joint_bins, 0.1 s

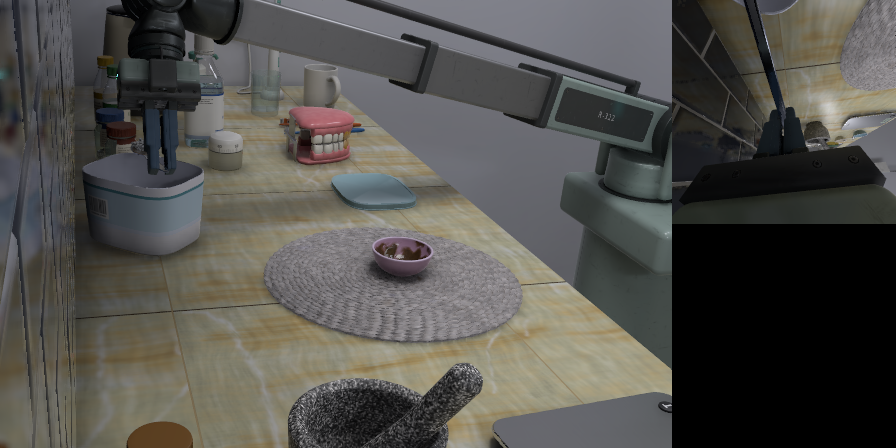R joints -15 104 253 298 32 -93 -73, 1037 384 1079, 2 55 -83, -100 -4 -5, 8. Camera 1123 1359 1397, -28 -88 -37, -96 28 6

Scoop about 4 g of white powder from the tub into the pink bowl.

126 128 125 125 127 131 134 0
